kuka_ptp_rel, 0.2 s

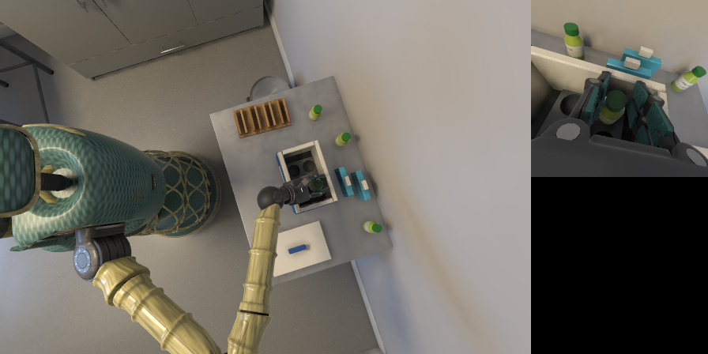R joints 115 41 60 122 39 57 93, 792 -76 125, 80 15 -58, 18 -98 0, 38. Torso joints 541. Base. Camera 599 -111 1154, 0 8 -100, 99 -12 -1

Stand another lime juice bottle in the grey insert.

PTP_REL {A1 0.80, A2 -0.01, A3 0.19, A4 -0.01, A5 1.09, A6 -0.02, A7 -0.52}
GRIP(45.7)
